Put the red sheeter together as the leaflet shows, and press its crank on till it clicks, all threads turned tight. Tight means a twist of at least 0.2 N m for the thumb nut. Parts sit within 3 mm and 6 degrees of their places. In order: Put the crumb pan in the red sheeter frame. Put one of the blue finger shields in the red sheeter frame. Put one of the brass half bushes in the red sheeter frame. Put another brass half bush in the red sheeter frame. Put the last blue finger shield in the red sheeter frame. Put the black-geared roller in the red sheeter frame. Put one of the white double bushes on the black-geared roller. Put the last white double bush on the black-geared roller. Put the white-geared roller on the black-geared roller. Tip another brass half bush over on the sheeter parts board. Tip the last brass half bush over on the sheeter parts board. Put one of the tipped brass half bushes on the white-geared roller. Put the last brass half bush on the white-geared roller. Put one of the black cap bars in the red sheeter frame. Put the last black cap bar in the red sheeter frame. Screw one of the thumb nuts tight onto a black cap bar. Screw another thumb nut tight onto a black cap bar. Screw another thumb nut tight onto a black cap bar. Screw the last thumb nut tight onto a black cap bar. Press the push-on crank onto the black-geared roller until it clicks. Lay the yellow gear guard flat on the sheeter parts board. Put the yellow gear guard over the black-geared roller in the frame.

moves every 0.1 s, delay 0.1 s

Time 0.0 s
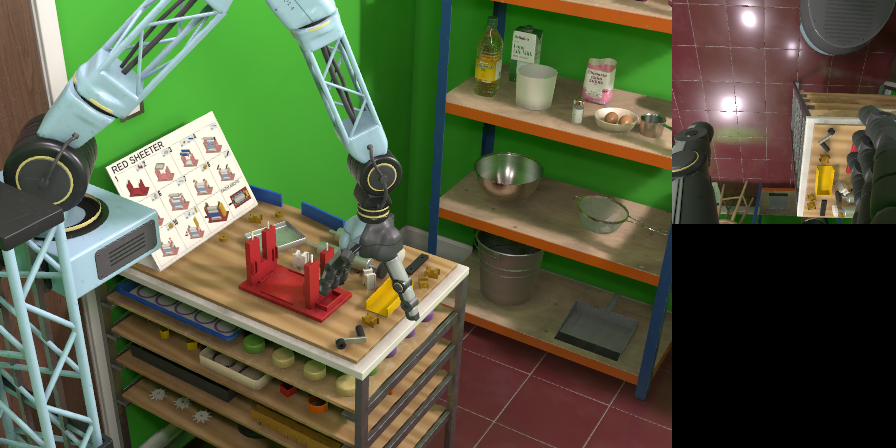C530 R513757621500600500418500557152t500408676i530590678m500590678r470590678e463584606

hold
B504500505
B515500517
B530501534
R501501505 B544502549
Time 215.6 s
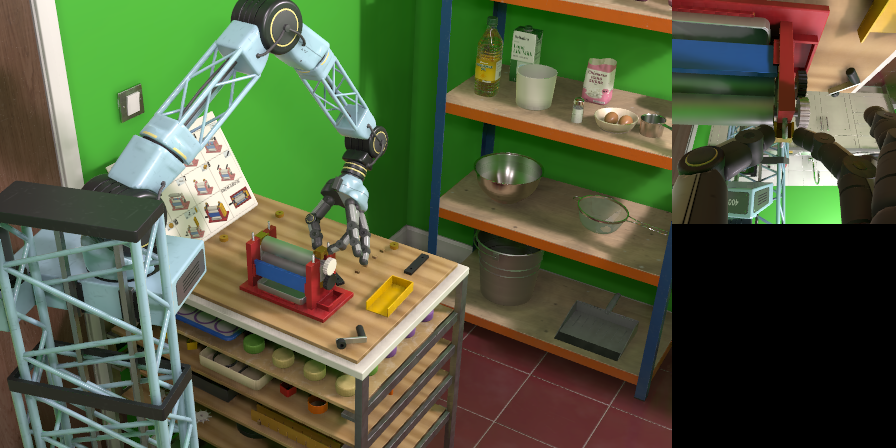C530 R489792723465569437586497449017t500478675i530595676m500519677r470603673e460654719

R499500499501500499500
R499499498502500499500
R499500499
R500501500
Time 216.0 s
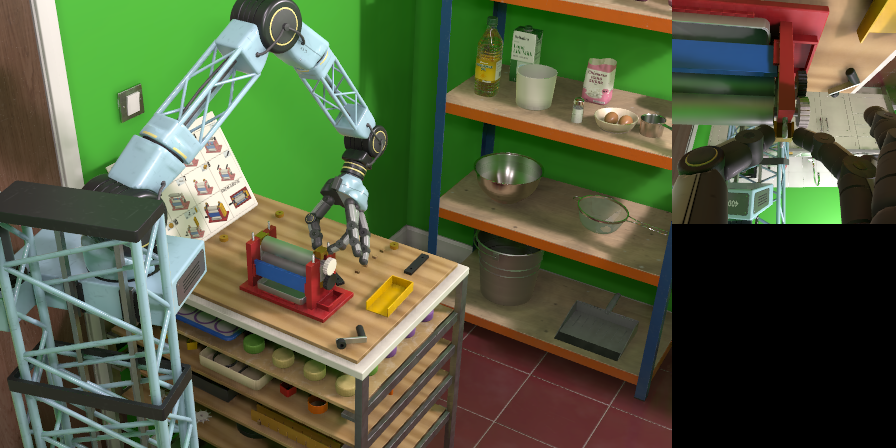C530 R489792723465570437586497448018t500478675i530595676m500519677r470603673e459653718

R500502501
R500501500
R499500499
R499500499
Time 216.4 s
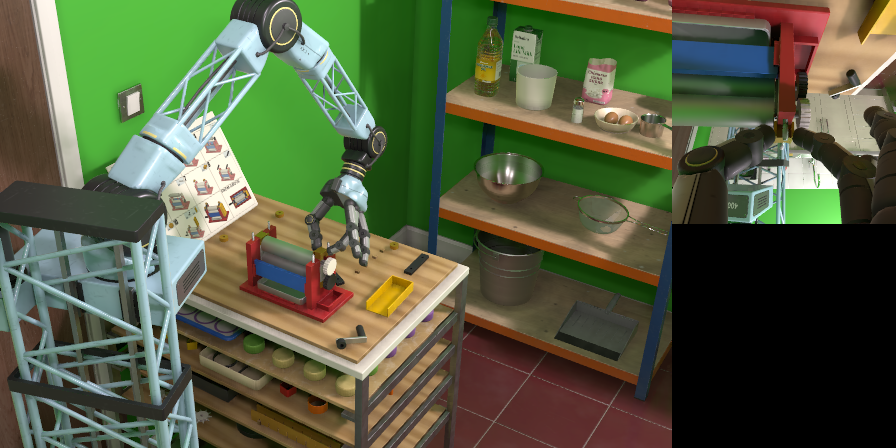C530 R489792723465570438586497448018t500478675i530595676m500519677r470603673e459653718

R500501500
R501502500
hold
R500501500
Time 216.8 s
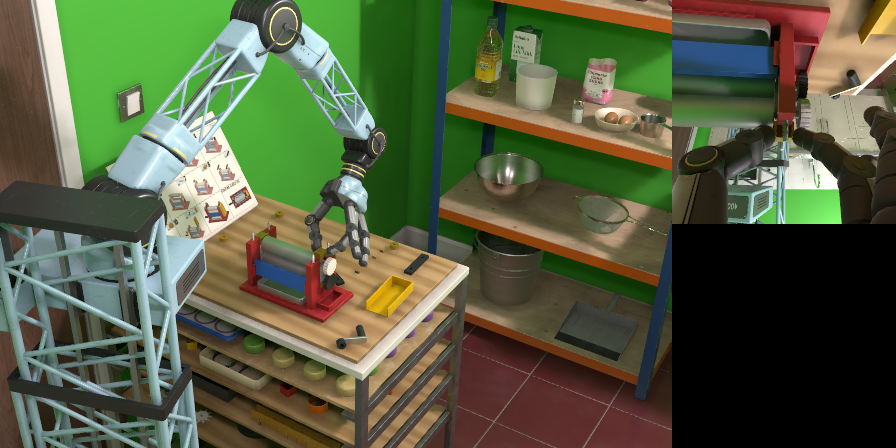C530 R489793723465570438586497448018t500478675i530595676m500519677r470603673e460653718

Re503500497
hold
hold
hold
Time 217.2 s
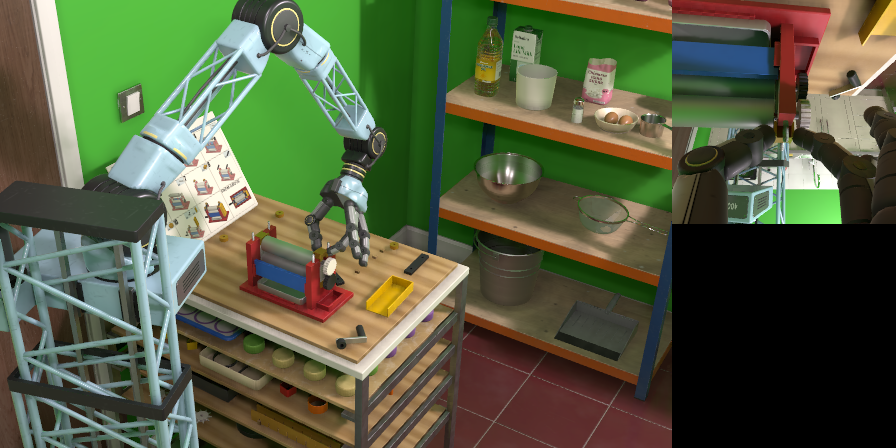C530 R489793723465570438586497449018t500478675i530595676m500519677r470603673e460653717

R500502500501500498500
R500502500502500498500
R500502500502500498500
hold
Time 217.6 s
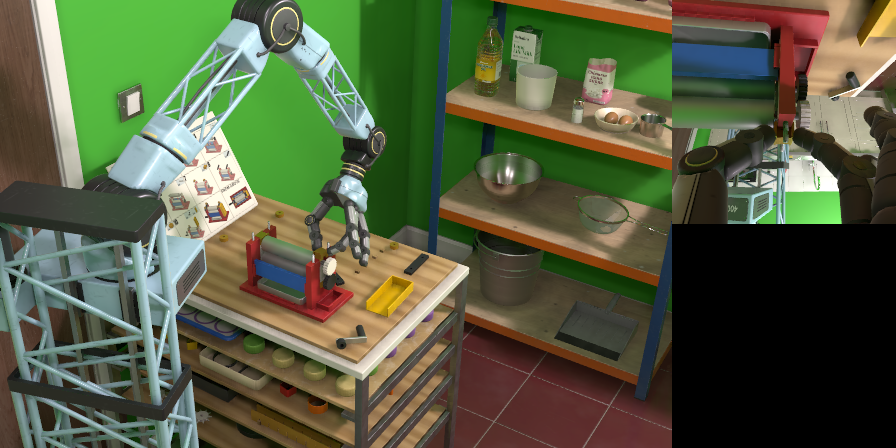C530 R489793723466572439586497449018t500479675i530595676m500519677r470603673e460652717

R500502499
hold
hold
Rt500505499m500492498r500503498
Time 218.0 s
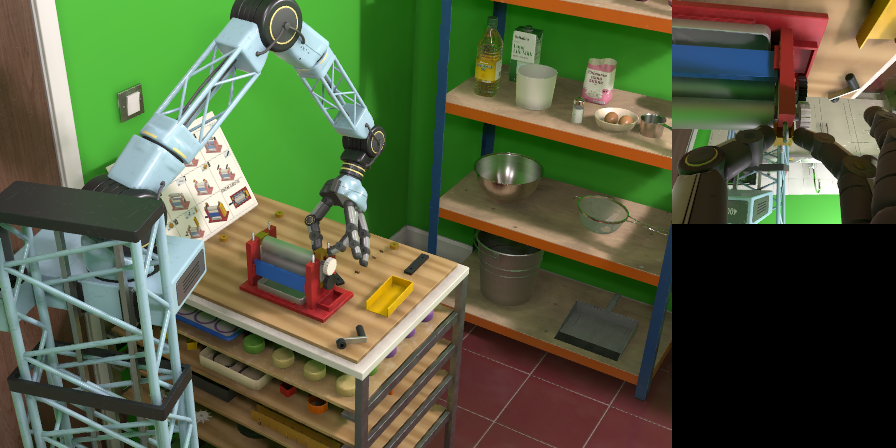C530 R489793723466572440586497448018t500479675i530595676m500520677r470603673e460652717

Rt500501500m500499500r500501500
Rt500499500m500501500
hold
Rt500498500m500500499
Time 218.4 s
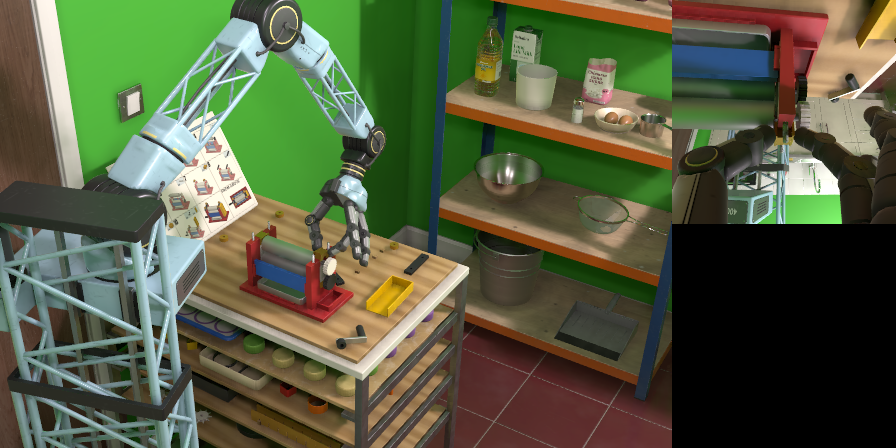C530 R489793723466572440586497448020t500478675i530595676m500522678r470603674e460652717

Rt500497500i500502499m500500499
Rt500495501i500504498m500503500r500501499
Rt500494501
Rt500493501r500501500
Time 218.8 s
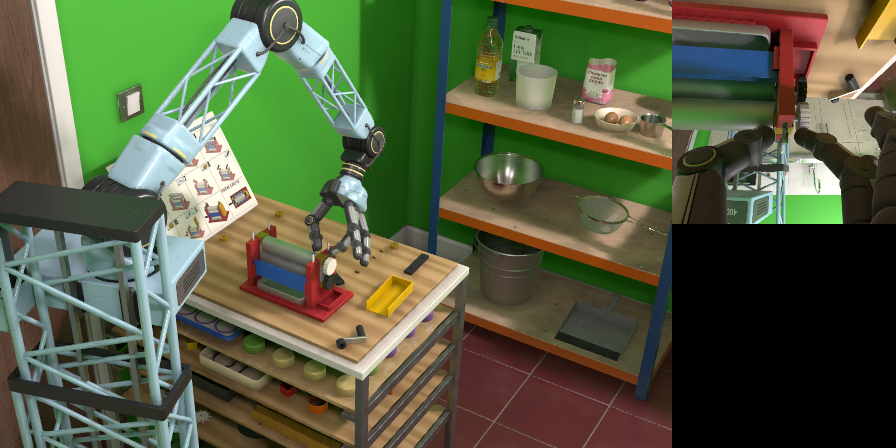C530 R489793723467572440586497448021t500478674i530596675m500522677r470603673e460652717

Rr500499501
Rt500494501
Rr500501500
Rr500502499
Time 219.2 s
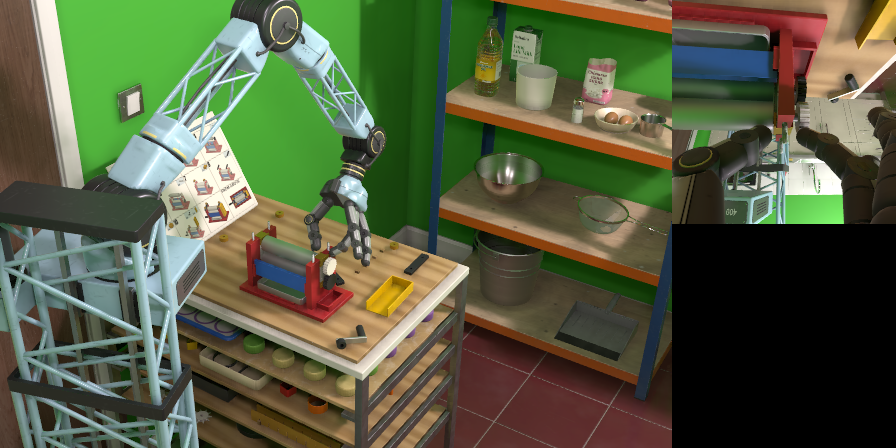C530 R489793723467573440586497448027t500474674i530598674m500524677r470603673e460652717

Rt500496502
Rr500501499
R499499499
R499487499
R499476499r500499501
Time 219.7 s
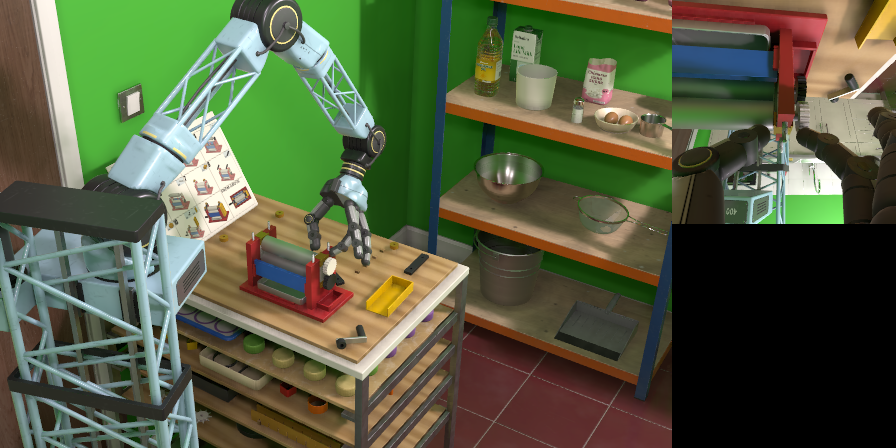C530 R489793723466572440586497448029t500472675i530598674m500524677r470605672e460652717

R499478499t500501500i500510495m500501500r500507496
Ri500518490r500513491
Ri500519488m500502501r500509494
Ri500515489r500512490
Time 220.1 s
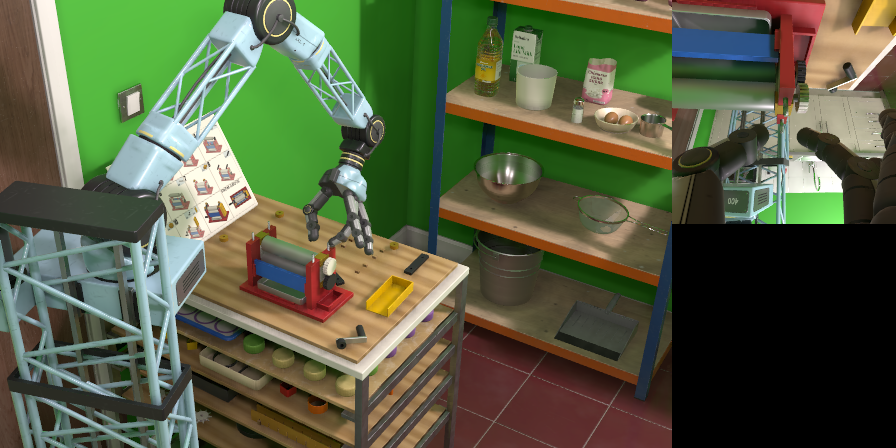C530 R489786723467573440586496448031t500471676i530611668m500525677r470613667e457647714

Ri500509492r500509492
Ri500506495r500507494
Rt500495502m500505501
Rt500477506m500523505r500502498
